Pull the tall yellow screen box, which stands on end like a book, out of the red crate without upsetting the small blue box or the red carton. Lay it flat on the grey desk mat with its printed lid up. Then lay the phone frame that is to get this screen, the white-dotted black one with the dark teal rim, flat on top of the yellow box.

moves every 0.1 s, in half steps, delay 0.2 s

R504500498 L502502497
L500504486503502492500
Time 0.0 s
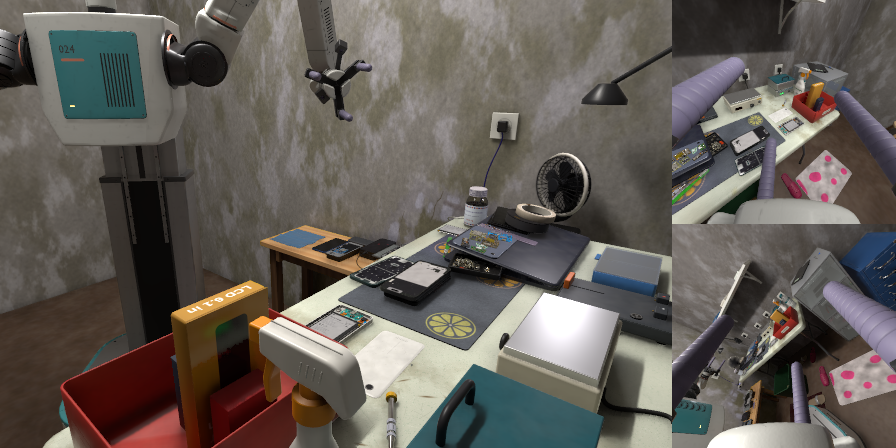C518 R257504396582507443443508419116e210503530 L506502496517507402408465481116e473411521

L496506469510504480500
R501502498 L494510451517508466500
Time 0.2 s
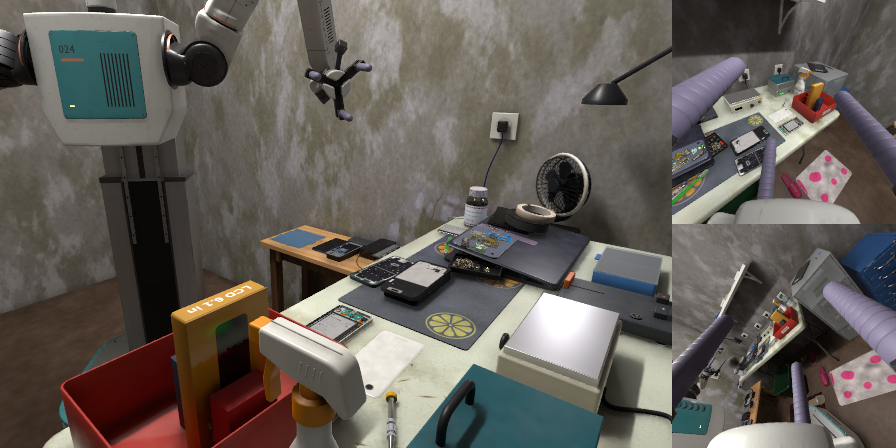C518 R258504396582507443443508419116e210503530 L506502496517507402408466481116e473411521

L489512433522512452500e459502406
L487514425523516446500e446508393
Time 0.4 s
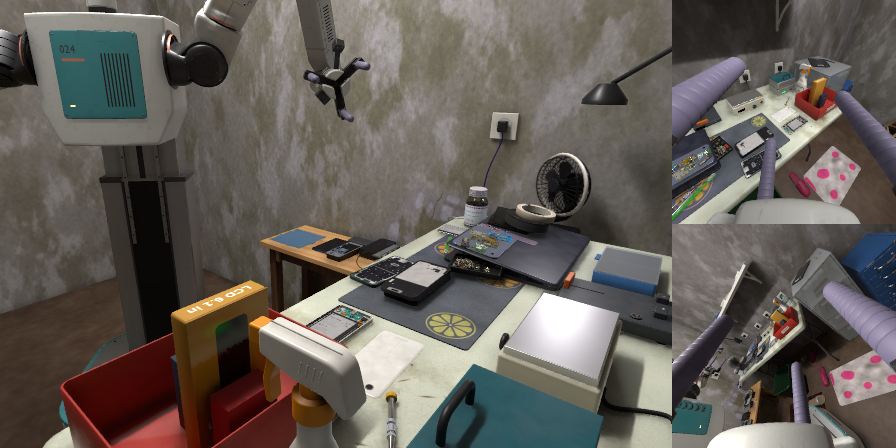C518 R258504396582507443443508419116e210503530 L505503492516510402405476482116e472411517

L487514425523518446500
L489514426523518446500e427506421
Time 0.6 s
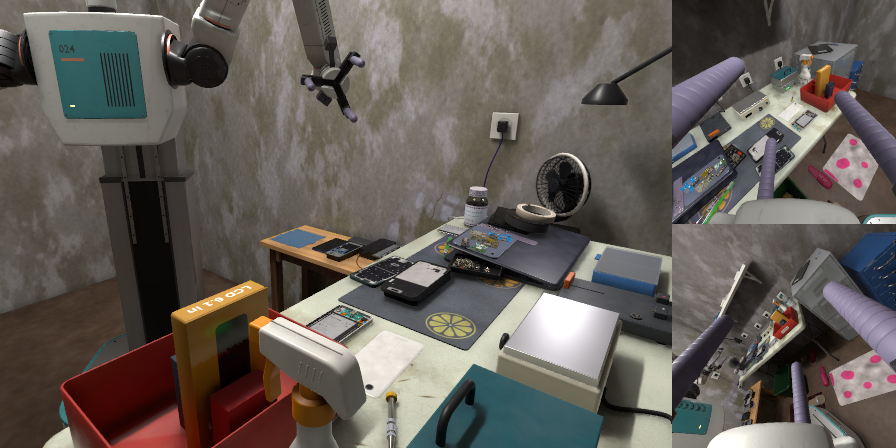C518 R257504396582507443443508419116e210503530 L503504484513516402401497486116e468411507

L489514426521520447500e423500438
L486516426521522447500e421496453
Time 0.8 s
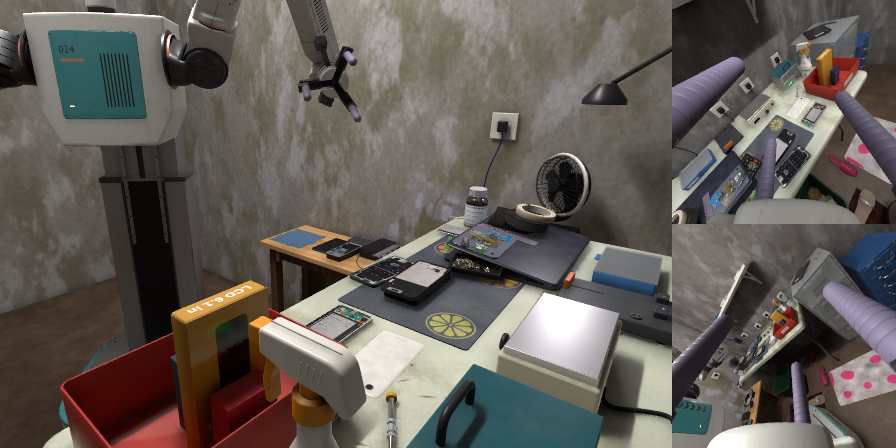C518 R257504396582507443443508419116e210503530 L502506474510524403403524496116e458413492

R504500498 L486516426521524447500e417498455
L484514425521526447500e418500461
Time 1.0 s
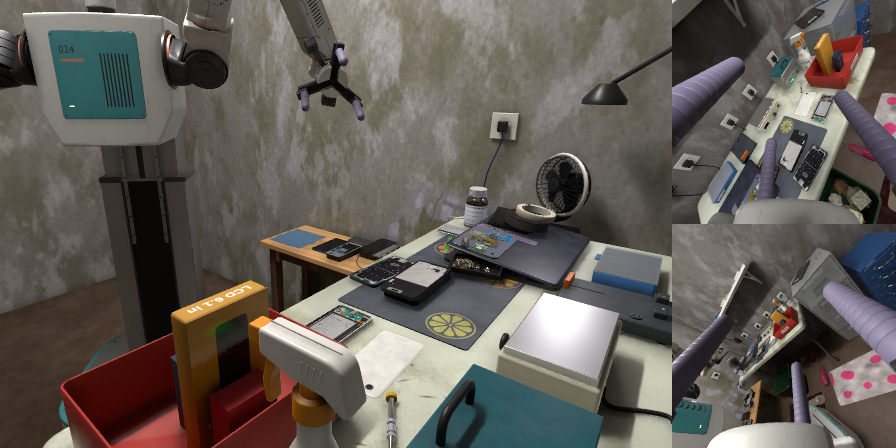C518 R257504396582507443443508419116e210504530 L500507465507530405410543506116e450413486

L487516425519526448496e418506461
L487516425517528449500e421514460
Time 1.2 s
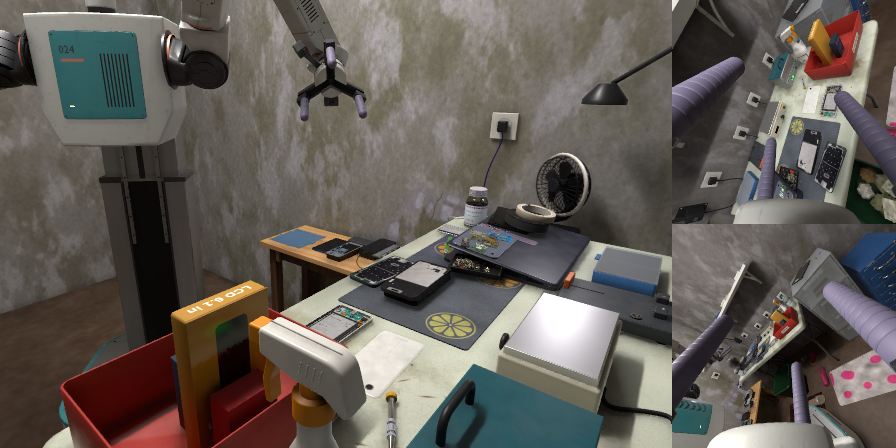C518 R257504396582507443443508419116e210504530 L498508459505534406418555516116e446413484

L486516426517532449492e423516464
L488516427517534449500e425520465
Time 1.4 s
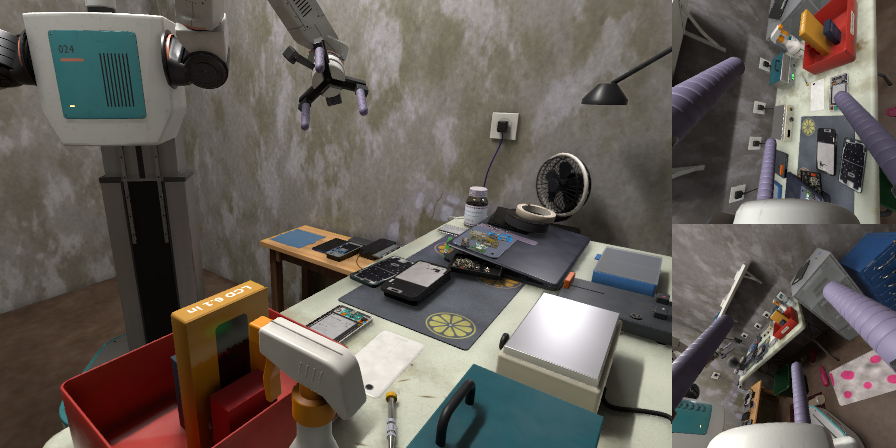C518 R257504396582507443443508419116e210503530 L497510451503540408433569528116e438414479

L488516427516534450496e433516475
L487518425514534452500e444506490
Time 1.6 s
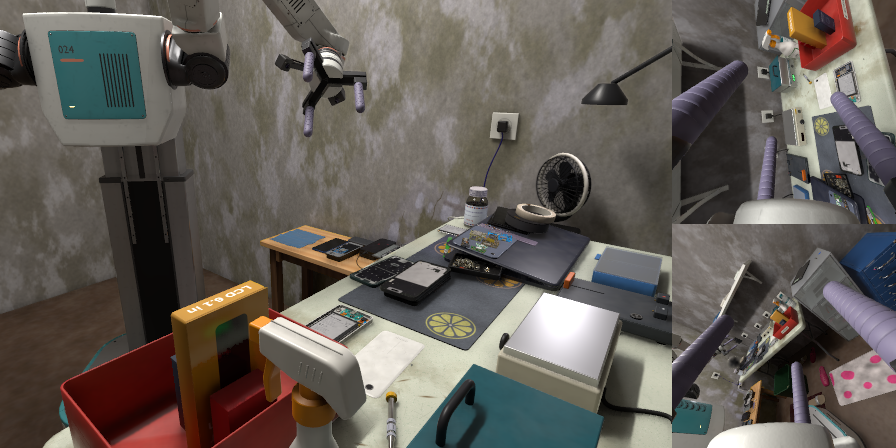C518 R257504396582507443443508418116e210504530 L495512441499547412457580543108e428417473

L486518426513536454497e453500498
R503500499 L485518428513540454500e463500502
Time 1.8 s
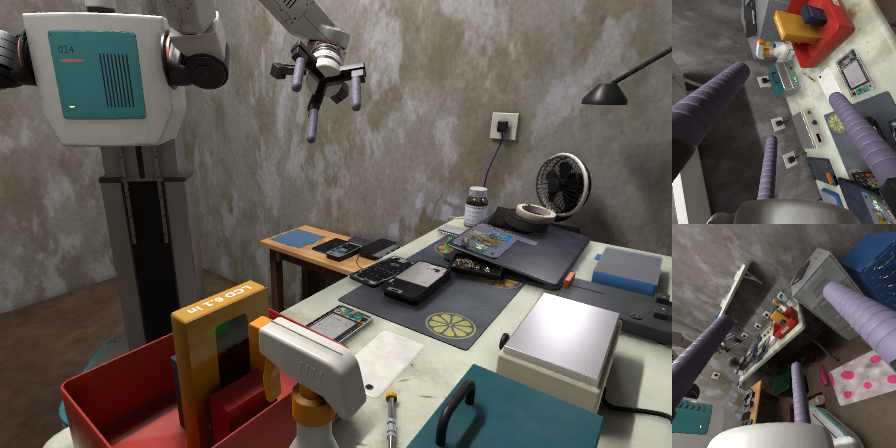C518 R257504396582507443443508419116e210504530 L493513435497551414473582550104e425418472

L488518427513542454496e464506493
L486518426512542455500e463516483
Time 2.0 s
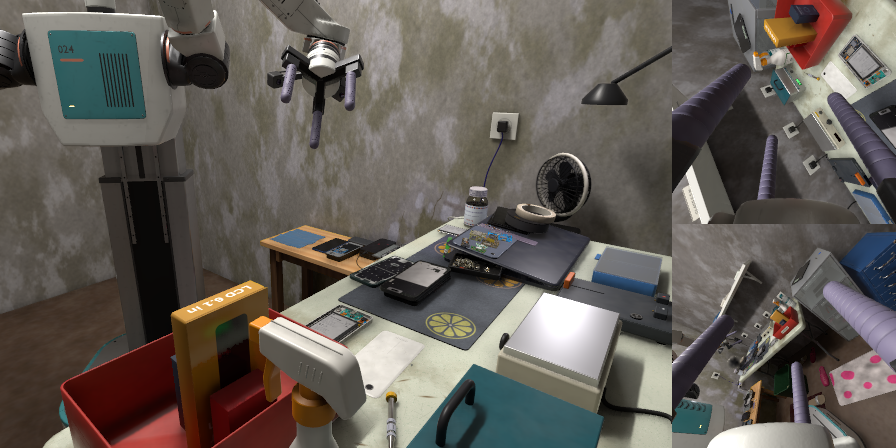C518 R257504396582507443443508419116e210504530 L491516425494558419502582558101e420419471

L486520426511542457496e469518485
L485520428510544459500e479514489
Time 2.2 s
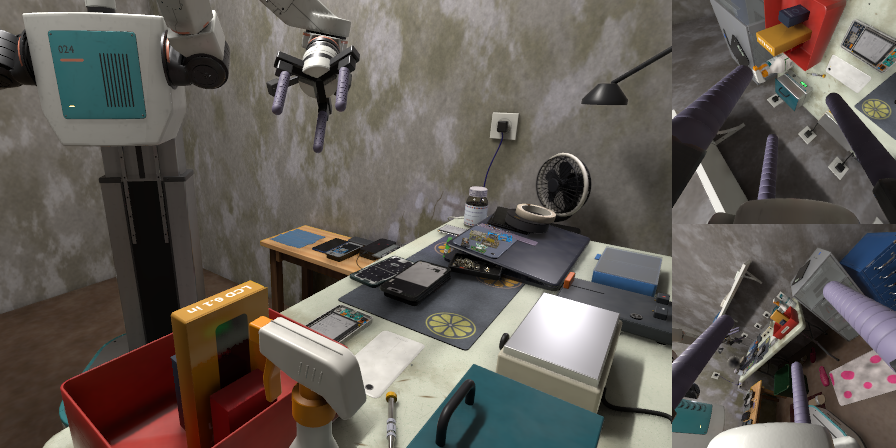C518 R257504396582507443443508418116e210503530 L490517419492562422520578559097e419419470

L487518429509546461496e481520485
L487520429508548462500e480528475
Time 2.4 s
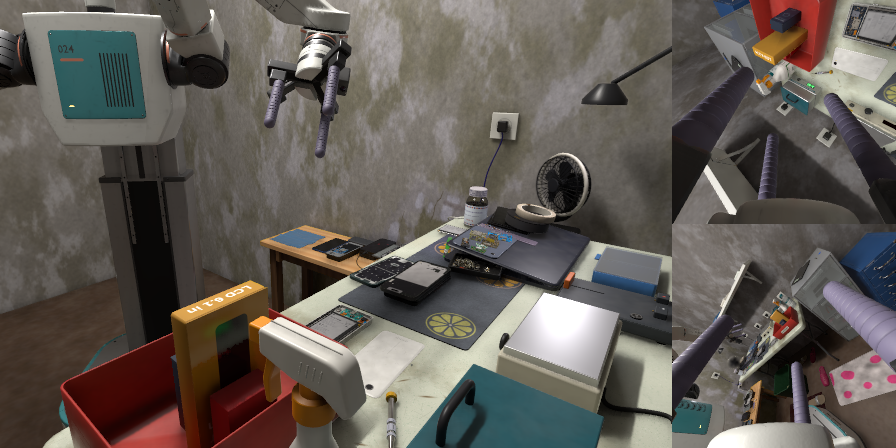C518 R257504396582507443443508419116e210503530 L488519411490566426542570557093e416422468

L485524428507548464496e488526478
L483524427507550464500e489528476
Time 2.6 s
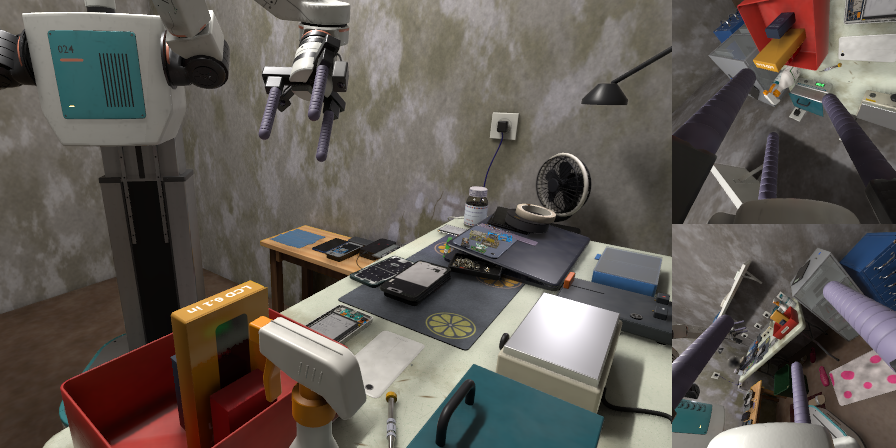C518 R257504396582507443443508419116e210503530 L486521402486572432566558548089e415426464

L485524431506550466497e485540471
L483526431506552468500e486546467
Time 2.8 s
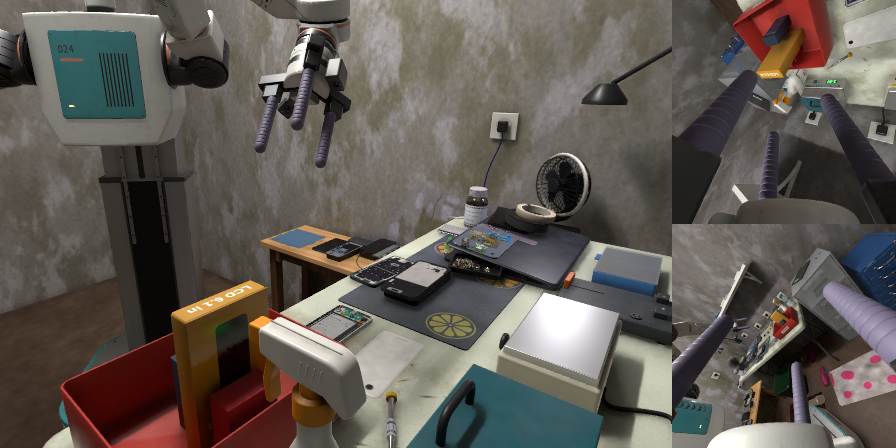C518 R257504396582507443443508419116e210503530 L484524394483576437581547535085e415429462

L483528431505554470497e492548468
L485528431502554471500e496548469
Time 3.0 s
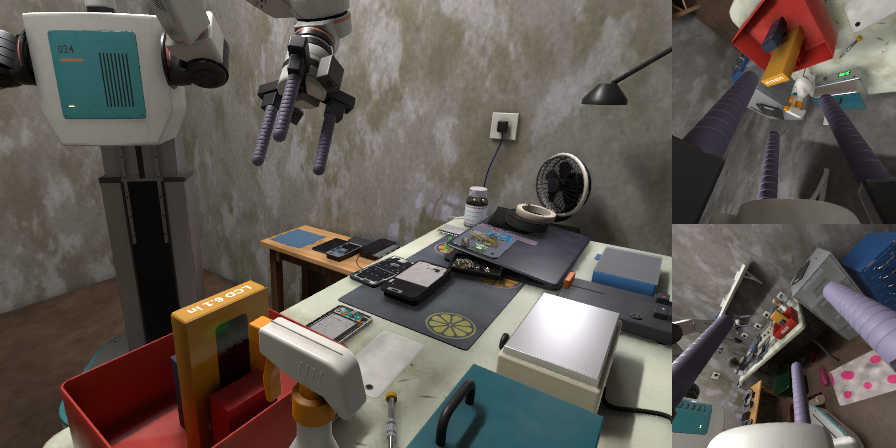C518 R257504396582507443443508419116e210503530 L482526386481580443592535518082e415434458

L484530432501554472500e502550471
L483532434502556475500e509550472
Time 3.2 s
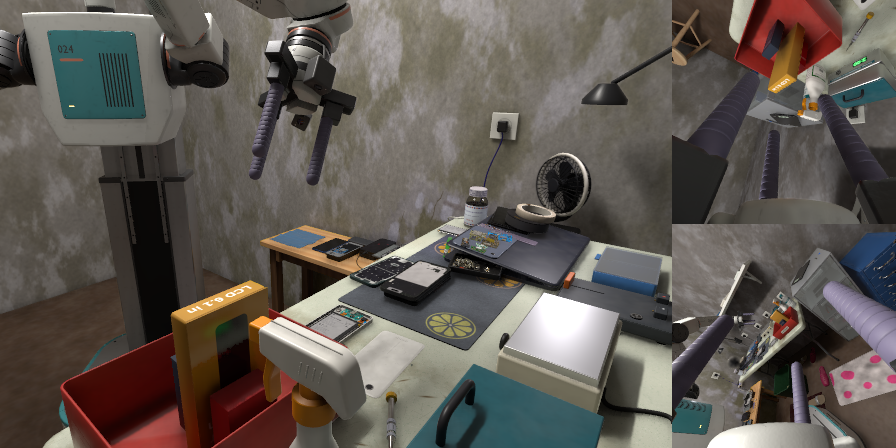C518 R257504396582507443443508419116e210503530 L480529380479582447596527504079e415437456

L481536438501556477500e513554473
L482542440500556478500e516556475
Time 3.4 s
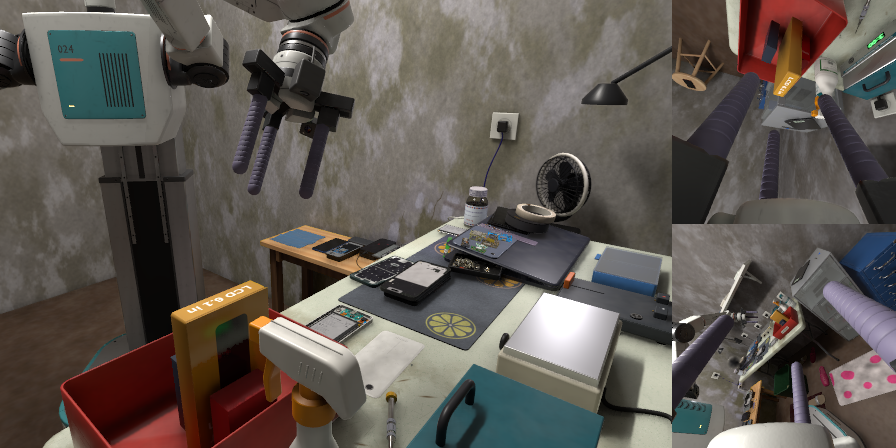C518 R257504396582507443443508419116e210503530 L478533371476586454596515478079e418446451

L480548446500556481500e520558477
L482548455500546486500
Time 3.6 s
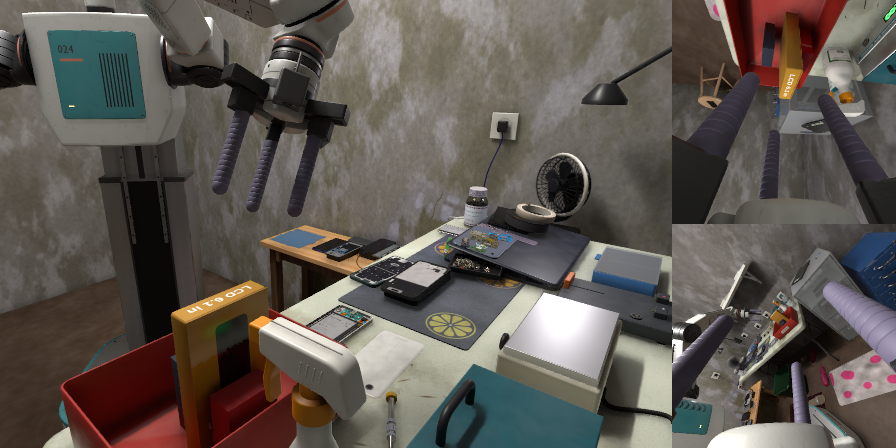C518 R257504396582507443443508419116e210503530 L476536366475588459592509462079e419449449

L487544465499532490500
L491532477498518496500
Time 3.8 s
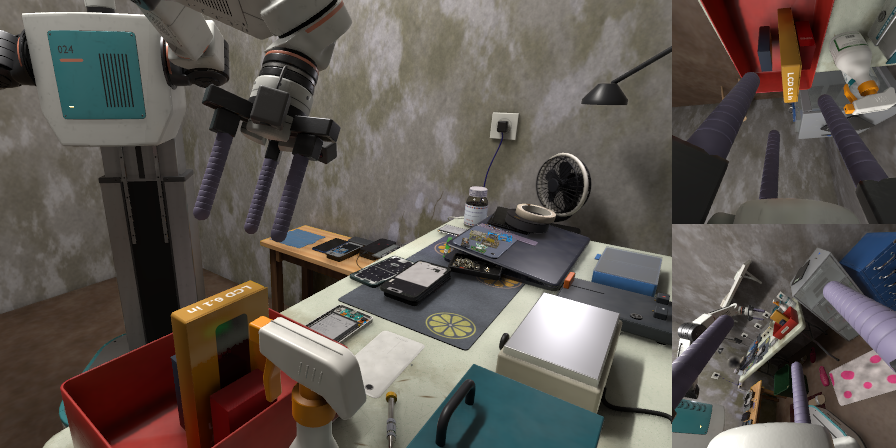C518 R257504396582507443443508419116e210503530 L473542359473590466581502441079e424458446

L495520490
L498510496498500499500
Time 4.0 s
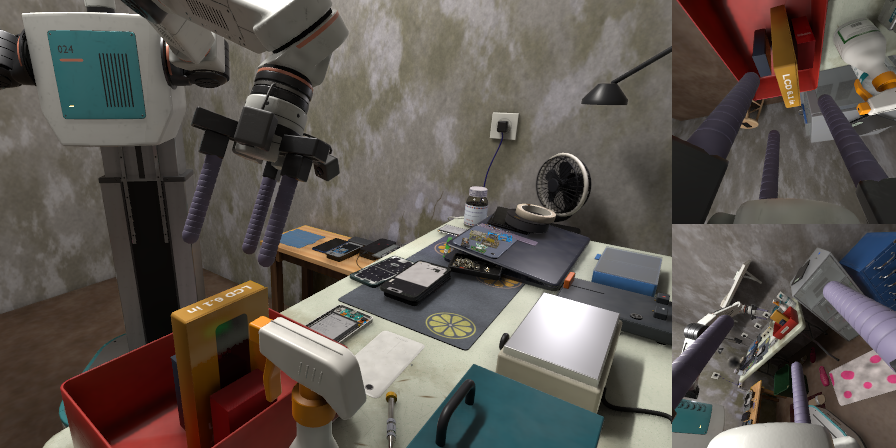C518 R257504396582507443443508419116e210503530 L472546357472591468577501436079e425461445

hold
hold
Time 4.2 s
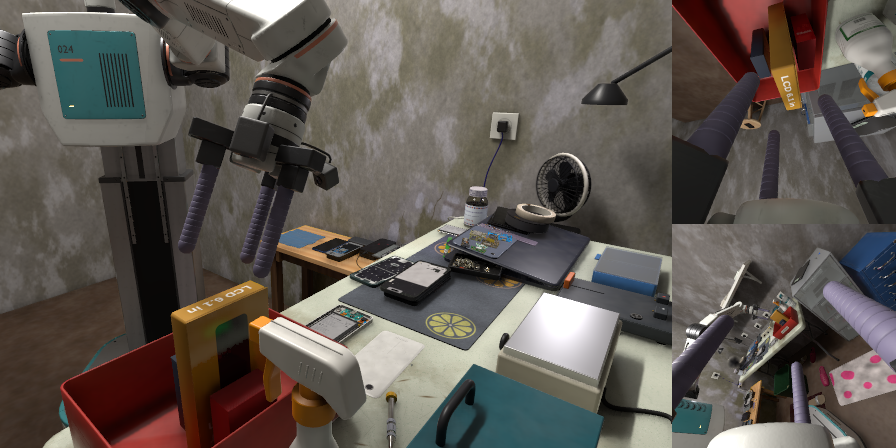C518 R258504396582507443443508418116e210503530 L472547356472590468576500435079e426463444

hold
hold
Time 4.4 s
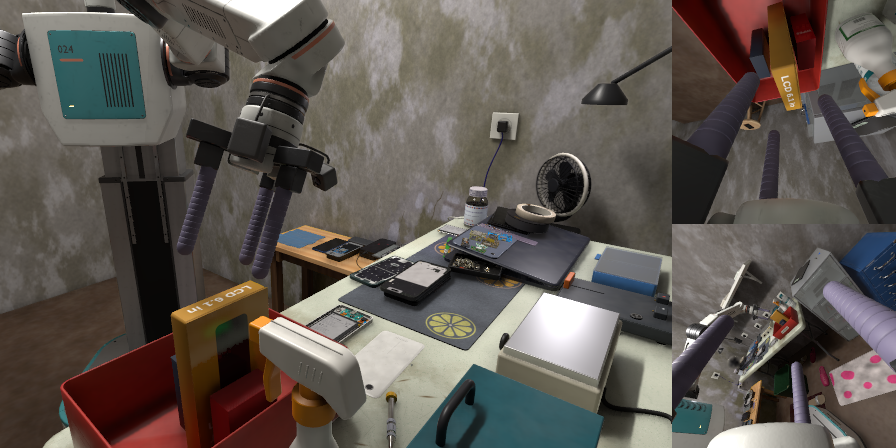C518 R257504396582507443443508418116e210503530 L472547356472590468576500435079e426463444

hold
L504502501
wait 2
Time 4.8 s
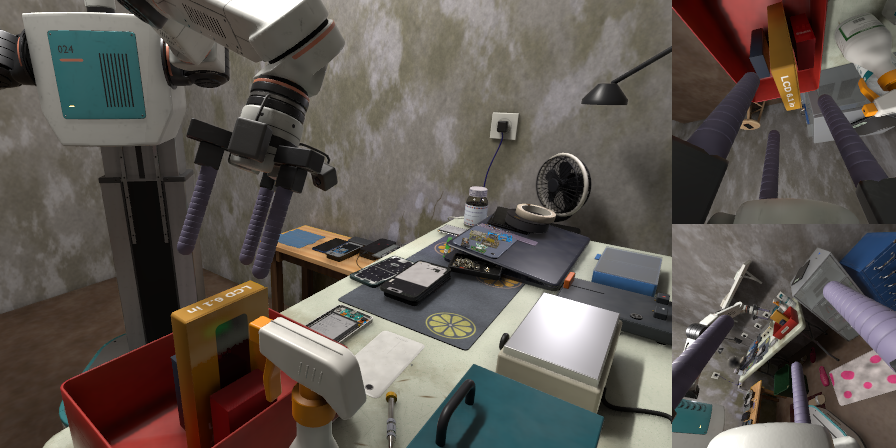C518 R257504396582507443443508418116e210503530 L472547356472590467576500435079e426463444

hold
L499516494
L495534490
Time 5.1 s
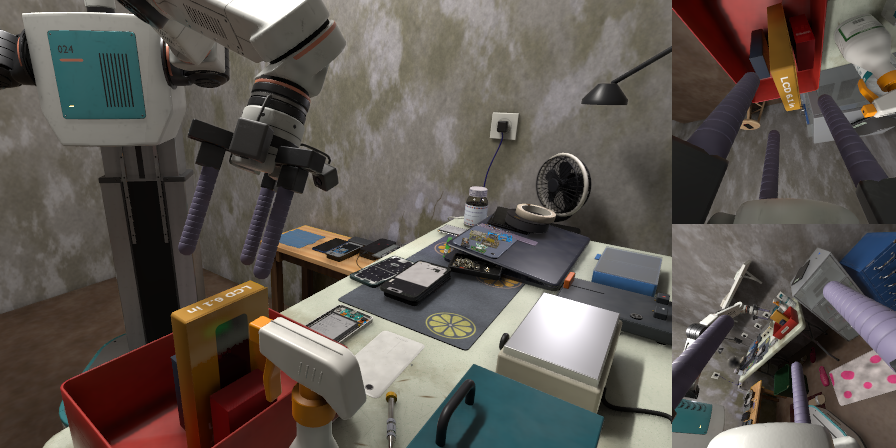C518 R257504396582507443443508418116e210503530 L472548356472590467576500435079e426463444

L489552483e493532493
L485562479500498500493e492542490
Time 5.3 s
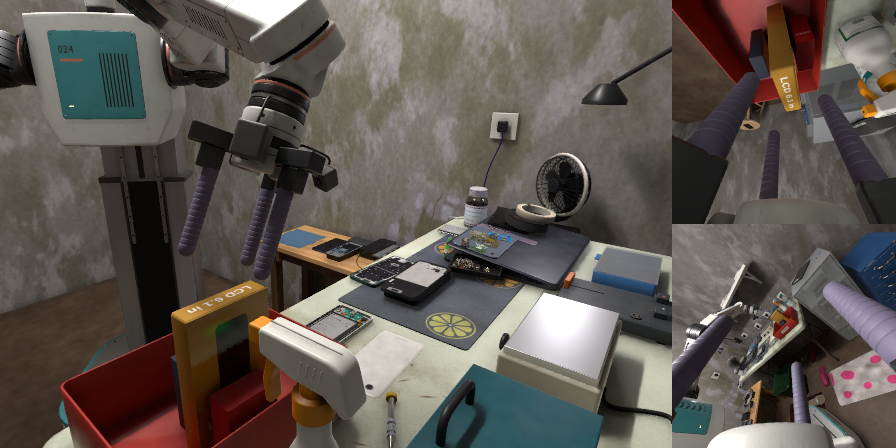C518 R257504396582507443443508418116e210503530 L472549356472590467576500435079e426464444

L485560479e497542491
L486552481499500502487e493538496
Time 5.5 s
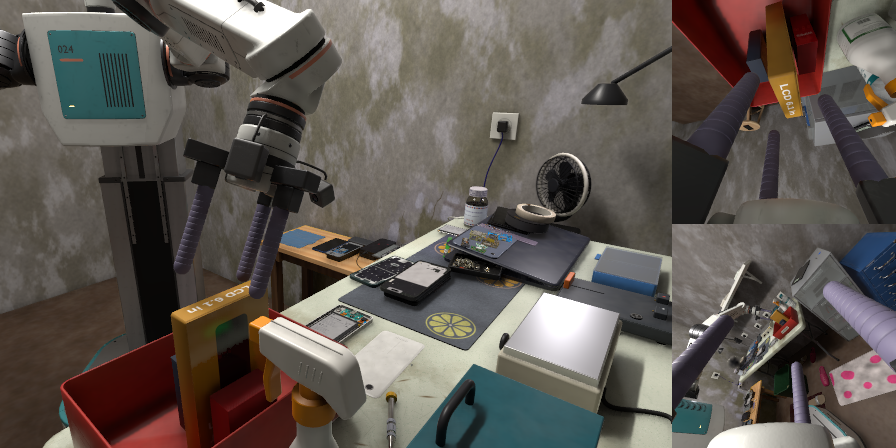C518 R257504396582507443443508418116e210503530 L470556354472590468576500435079e426470443

L490538486e494526498
L494526491
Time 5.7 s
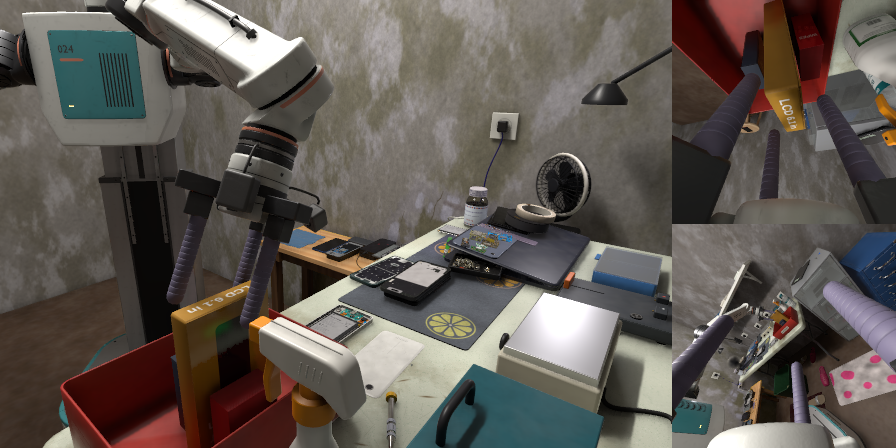C518 R257504396582507443443508419116e210503530 L468562351472590468576500435067e427475442

L498512496
hold
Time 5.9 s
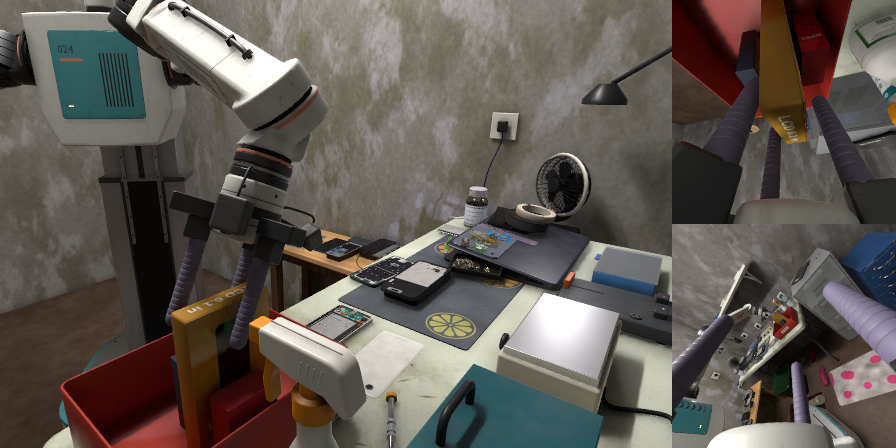C518 R257504396582507443443508418116e210503530 L467565350472590468576501435066e427476442

L503500499
L503500499500500500475
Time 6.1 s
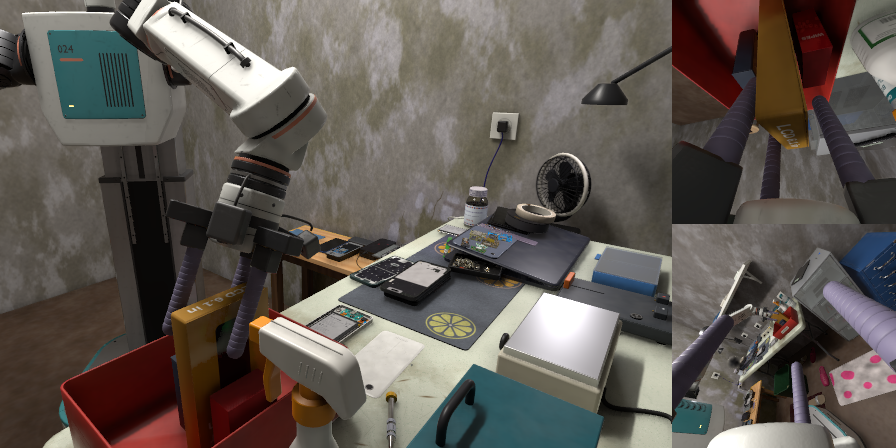C518 R257504396582507443443508418116e210503530 L467567350472590468576501435066e428477442

hold
hold
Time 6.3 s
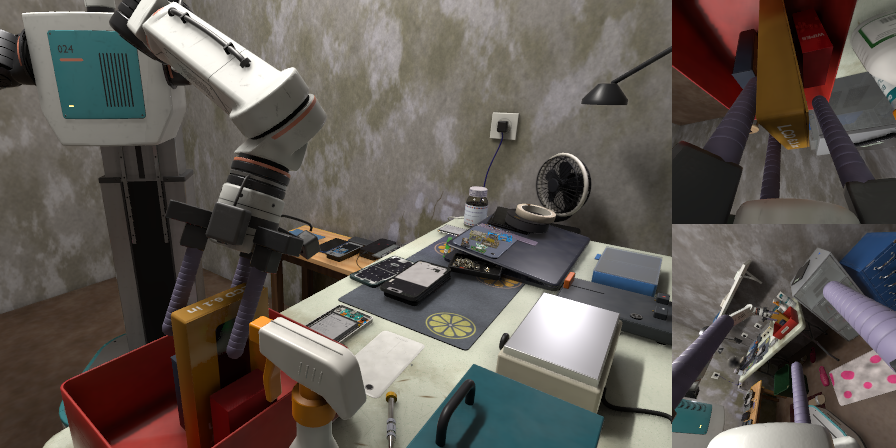C518 R257504396582507443443508418116e210503530 L466567349472590467576500435066e428477442

hold
hold
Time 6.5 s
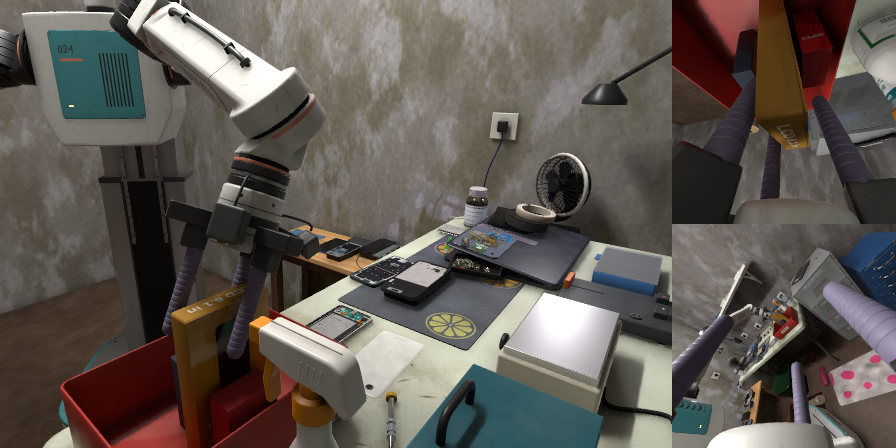C518 R257504396582507443443508419116e210503530 L467567349472590467576500435052e428477442

hold
hold
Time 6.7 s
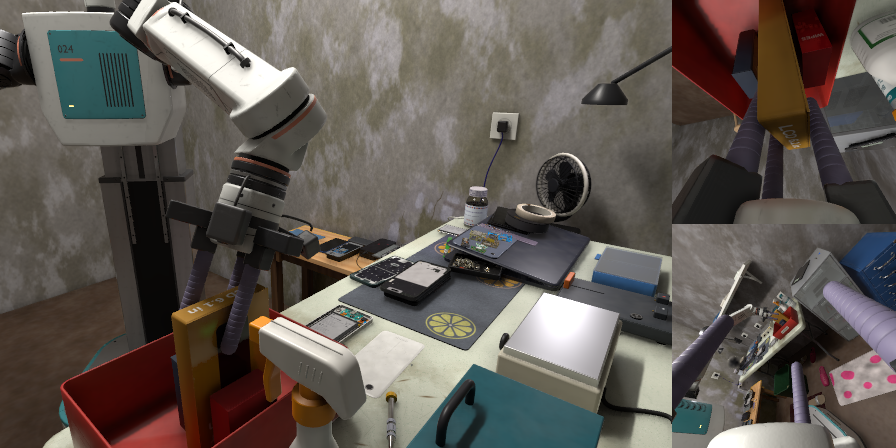C518 R257504396582507443443508418116e210503530 L467567350472590467576500435044e428477442

L502500501500500500507
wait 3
L503502499
hold
hold
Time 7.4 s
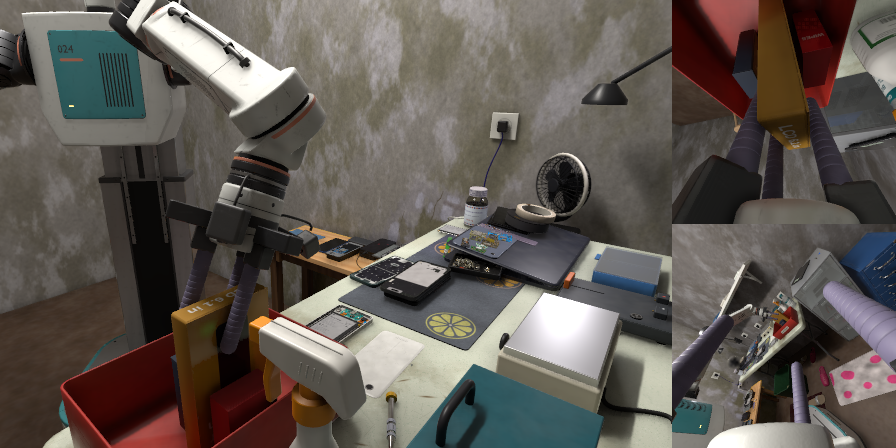C518 R257504396582507443443508418116e210503530 L467567350472590467576500435044e427477442

L502486501
L499466502
L498440503
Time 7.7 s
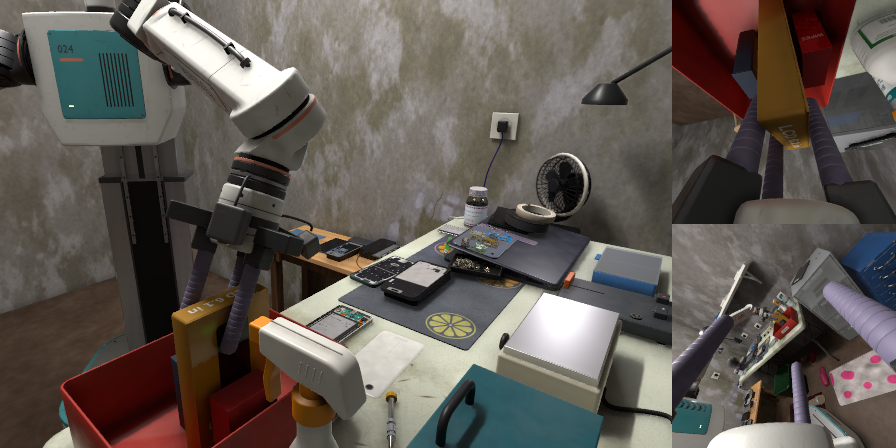C518 R257504396582507443443508418116e210503530 L467567350472590467576500435044e428477442

L499420502e477452509
L501406503e482448510
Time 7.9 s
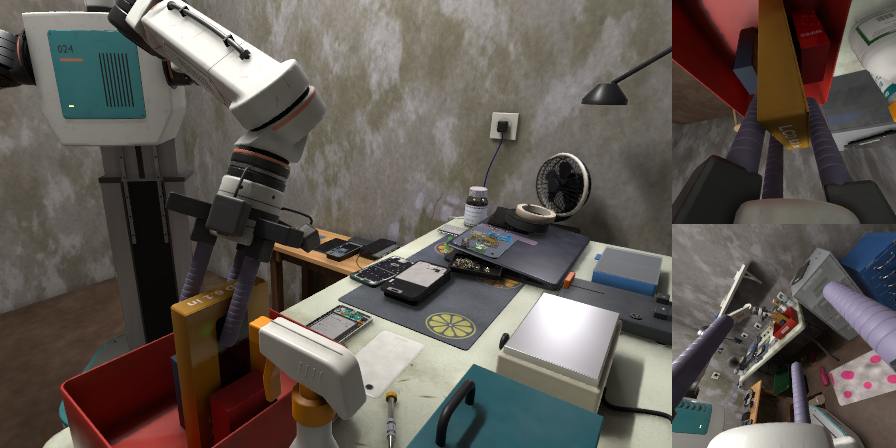C518 R258504396582507443443508418116e210503530 L466562350472590467576500435044e426472442

L507404504e487448513
L522412514504496498500
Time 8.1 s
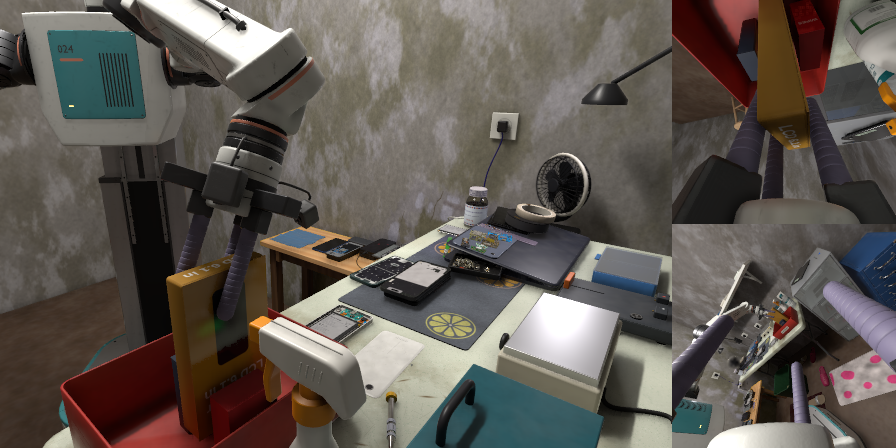C518 R257504396582507443443508418116e210503530 L466552350472590467576500435044e424466443

L536430526506490494500
L556454539508482491500
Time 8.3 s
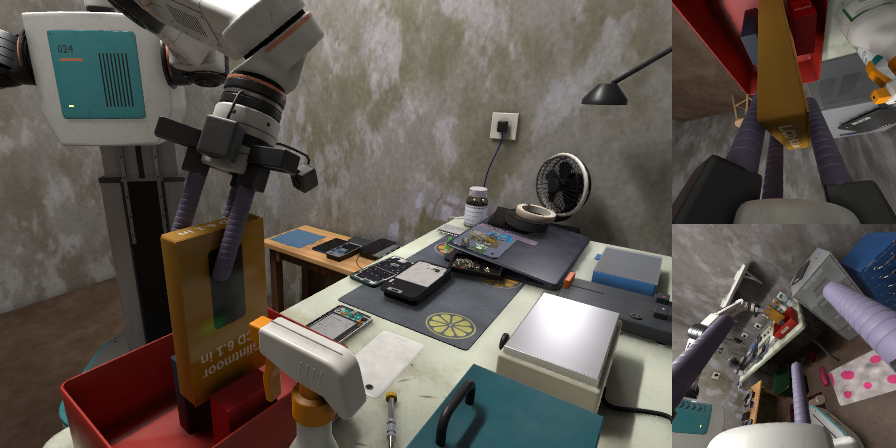C518 R257504396582507443443508418116e210503530 L467541351473590467576500436044e424461445

L570478550513476487500
L575494554516472487500e479494503
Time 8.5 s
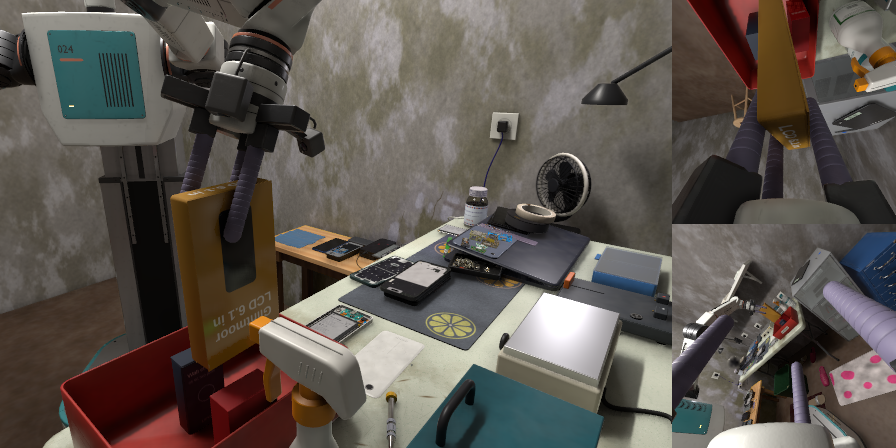C518 R257504396582507443443508418116e210503530 L470536353475592468578500438044e424459446

L577504555515470484500e477504499
L575510556514470483500e475506498
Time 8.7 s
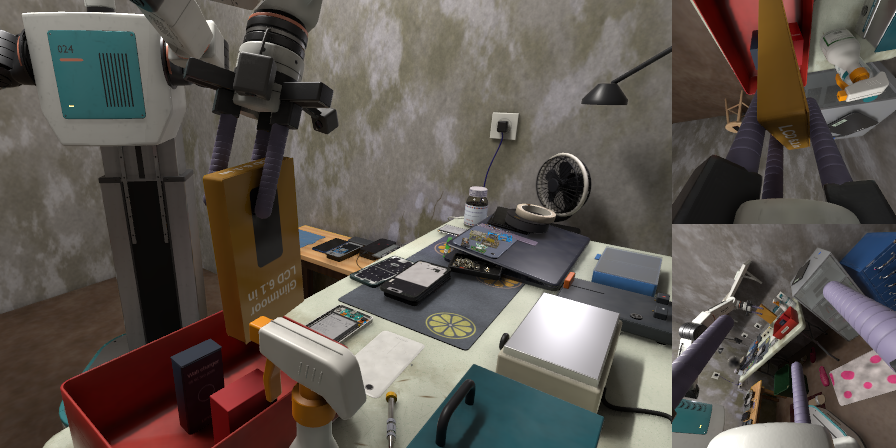C518 R257504396582507443443508418116e210503530 L477533359482594470584499445044e423456446

L575512556512470482500e476510496
L575514556512470482500e479516496
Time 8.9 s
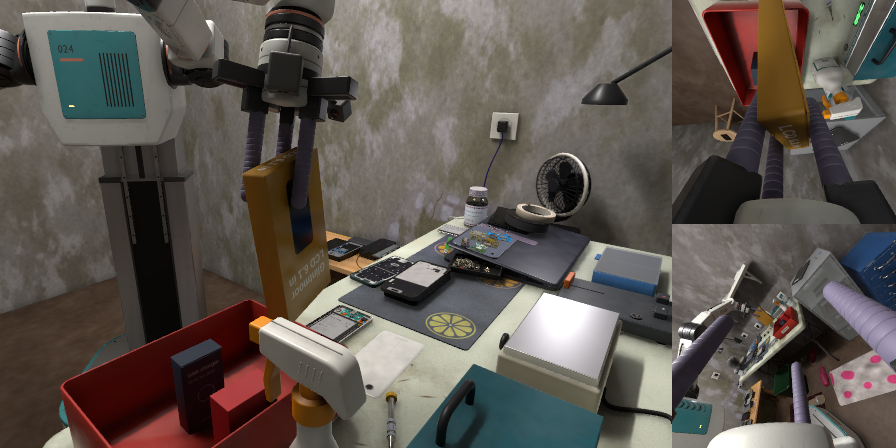C518 R258504396582507443443508418116e210503530 L487533366493597475590496458044e421457446

L575518556510470480500e480520494
L577520555509468479500e481524492
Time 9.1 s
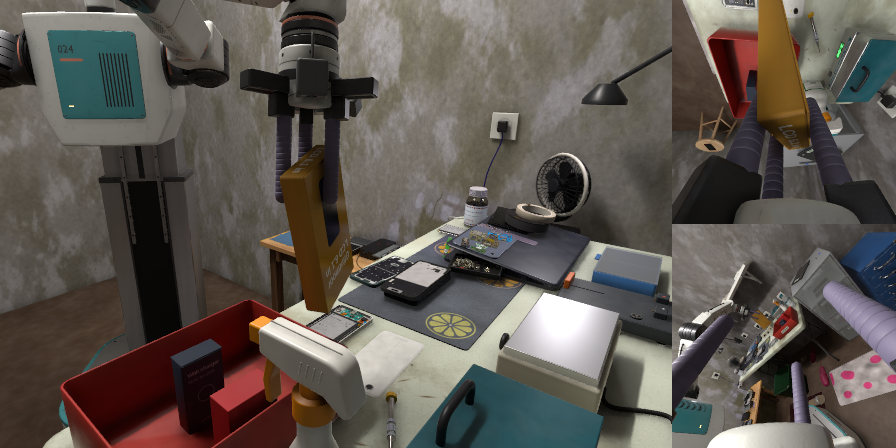C518 R257504396582507443443508418116e210503530 L495534373502598479594491468044e419458446

L575518554509468479500e484528492
L574522555506470480500e487532491
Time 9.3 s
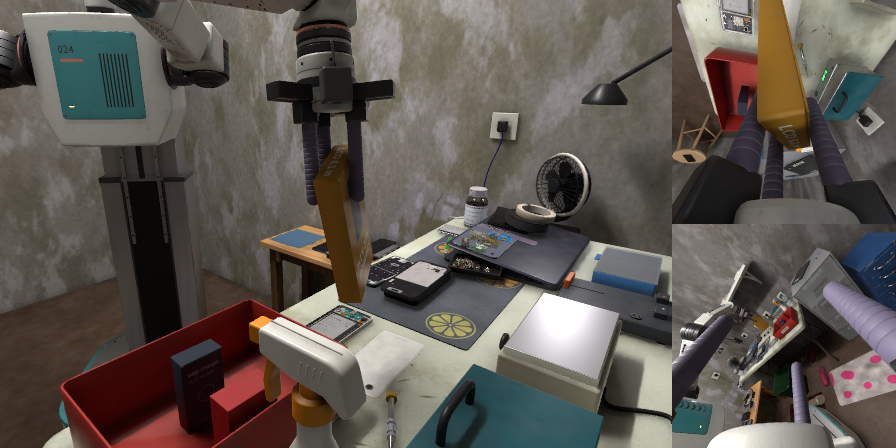C518 R257504396582507443443508419116e210504530 L501536378509598483596487476044e419460445

L574524555504470479500e486534493
L572524554505470477500e489540491
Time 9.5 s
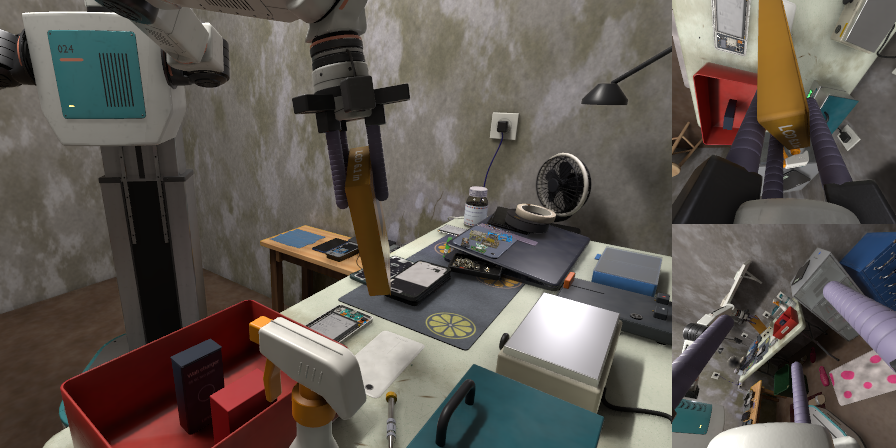C518 R257504396582507443443508418116e210503530 L509538384518598488597480487044e418463444

L573524552504470476500e488542492
L573528552501470477500e490546493
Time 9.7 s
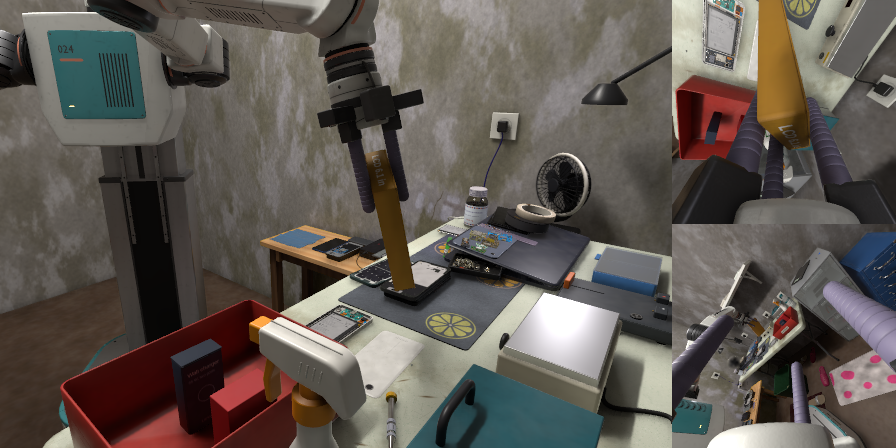C518 R257504396582507443443508419116e210504530 L517540390527596492596473498044e418466443

L570530553501470477500e495554492
L569532552499472476500e497554493
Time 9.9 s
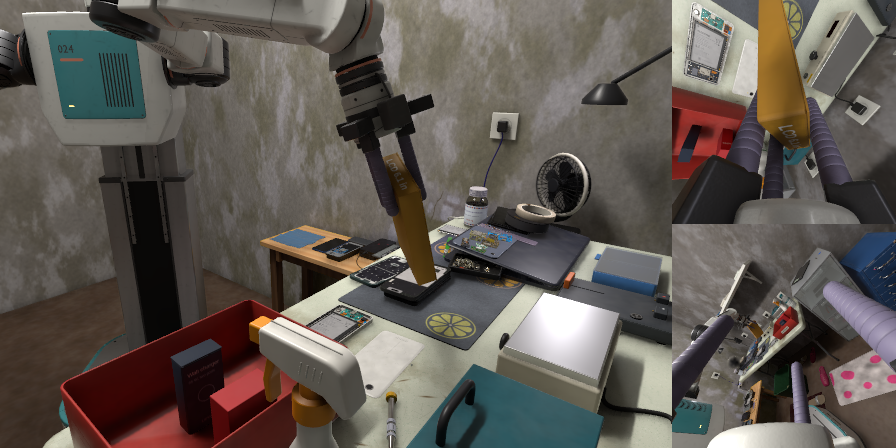C518 R257504396582507443443508418116e210503530 L525543396535593497593465509044e418471443

L569534552499472476500e501556496
L569536552498472475500e502562497
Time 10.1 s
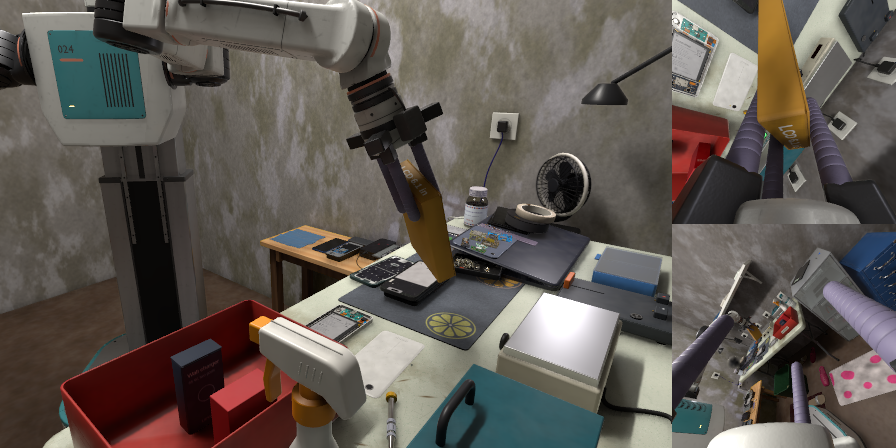C518 R257504396582507443443508418116e210503530 L533546402543590501588457519044e418477442

L567538548496474473500e503568499
L565544547496474473500
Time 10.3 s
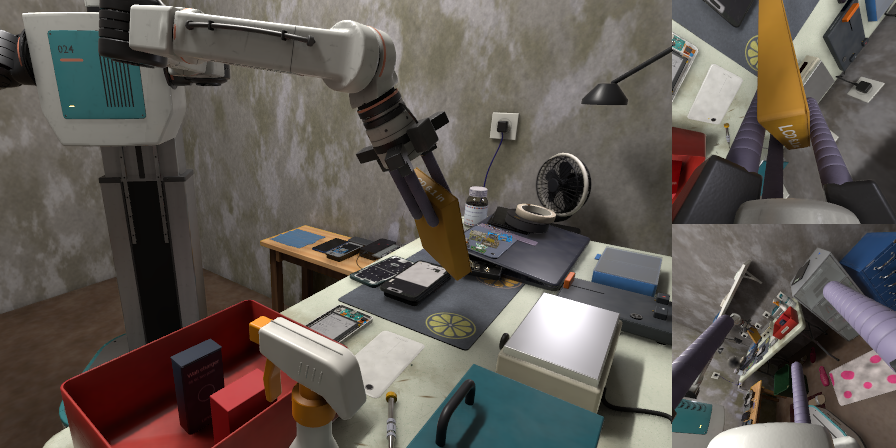C518 R257504396582507443443508418116e210503530 L542550409553585507580448531044e420486441

L561548545496476473500
L555558540494478472500
